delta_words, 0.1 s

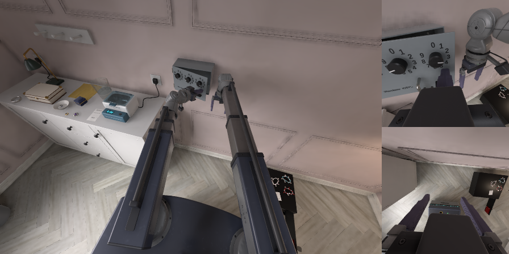R 186 693 691, 0 100 0, 96 0 -28, 80. L 59 539 701, 59 35 72, 77 0 -63, 0. Camera 1596, 0 78 62, 100 0 0

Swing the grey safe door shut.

R right 0 L right 10 away 17 ccw 3
